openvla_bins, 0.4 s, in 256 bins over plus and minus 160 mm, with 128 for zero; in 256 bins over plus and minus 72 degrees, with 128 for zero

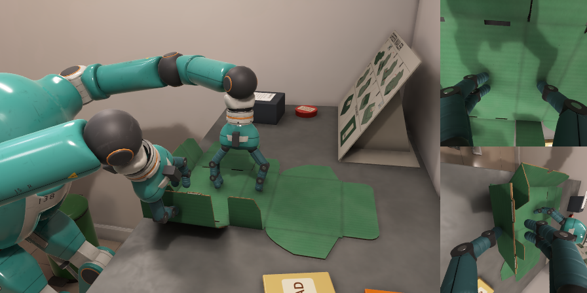R -81 90 655, 23 43 87, 18 -90 40, 37, tips 0 -28 146, 12 26 147, -12 26 147. L 44 85 838, 0 95 30, 96 9 -27, 80, tips 0 49 145, 12 -49 146, -12 -48 147. Base. Camera 1321, -7 -89 -44

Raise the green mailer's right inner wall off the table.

140 91 162 120 127 131 69 128 129 128 128 128 128 128 128 128 128 128 128 128 128 128 161 128 128 128 128 128 128 128 128 128 128 128 128
